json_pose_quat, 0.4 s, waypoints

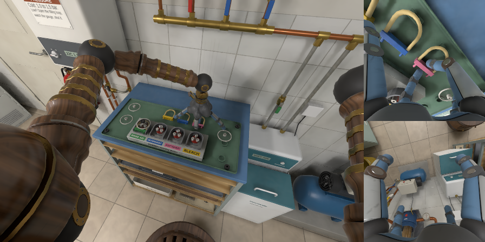R 517 -706 259, 0 0 -100, 84 54 0, 195, tips 0 -110 179, 109 0 179, 0 109 179, -109 0 179. L 689 117 30, 0 0 -100, 100 1 0, 21, tips 0 20 179, 140 0 163, 0 -20 179, -146 0 157. Base. Camera 113 24 709, 63 21 -75, 32 -95 0
{"right": {"position": [0.517, -0.706, 0.259], "rotation": [0.001, -0.479, -0.878, 0.000], "gripper": 0.195, "thumb": [0.000, -0.110, 0.179], "index": [0.109, 0.000, 0.179], "middle": [0.000, 0.109, 0.179], "ring": [-0.109, 0.000, 0.179]}, "left": {"position": [0.689, 0.117, 0.030], "rotation": [0.001, -0.705, -0.709, -0.001], "gripper": 0.021, "thumb": [0.000, 0.020, 0.179], "index": [0.140, 0.000, 0.163], "middle": [0.000, -0.020, 0.179], "ring": [-0.146, 0.000, 0.157]}, "base": [0.000, 0.000, 0.000]}

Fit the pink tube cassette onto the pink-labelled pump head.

{"right": {"position": [0.516, -0.706, 0.259], "rotation": [0.001, -0.479, -0.878, 0.001]}, "left": {"rotation": [0.000, -0.705, -0.709, -0.002], "gripper": 0.010, "thumb": [0.000, 0.014, 0.179], "index": [0.146, 0.000, 0.157], "middle": [0.000, -0.015, 0.179], "ring": [-0.145, 0.000, 0.158]}}
